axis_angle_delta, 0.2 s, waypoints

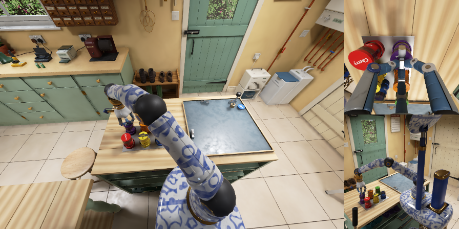R 497 391 118, -1 -1 -100, 88 -47 0, 9, tips 0 -12 145, 11 7 145, -11 6 145. Base. Head -4 50. Camera 17 145 742, 64 -5 -76, -8 -100 0

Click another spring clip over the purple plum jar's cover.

position: 0.0 0.0 0.5; rotation: -0.91 0.19 -0.38 0.2; gripper: 0.0; thumb: 0.0 1.4 -0.7; index: -1.7 -1.0 -1.0; middle: 1.7 -0.9 -1.0
